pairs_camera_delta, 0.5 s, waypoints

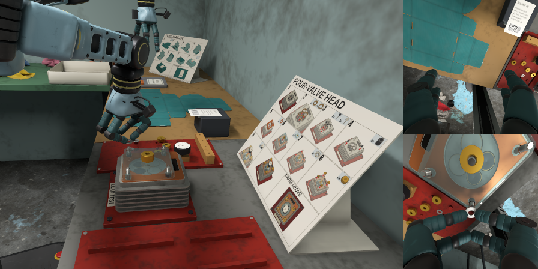R -190 16 704, -17 87 46, -63 27 -73, 9, tips 19 -12 109, 19 13 109, -19 6 108, -19 -7 108. L -205 -327 1068, -7 92 38, 48 37 -80, 112, tips 19 66 131, 19 -66 131, -19 -66 131, -19 66 131. Base. Camera 1213, 7 -92 -38

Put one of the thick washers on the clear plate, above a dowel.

R: position x=+0 y=+4 z=-1 rotation rx=-0.1 ry=-0.1 rz=+0.1 grip=-9 thumb thumb_x=+0 thumb_y=+3 thumb_z=-2 index index_x=+0 index_y=-5 index_z=-4 middle middle_x=+0 middle_y=-2 middle_z=-2 ring ring_x=+0 ring_y=+2 ring_z=-2 | L: position x=+0 y=+0 z=+0 | base forward=+0 left=+0 turn_left=+0.0
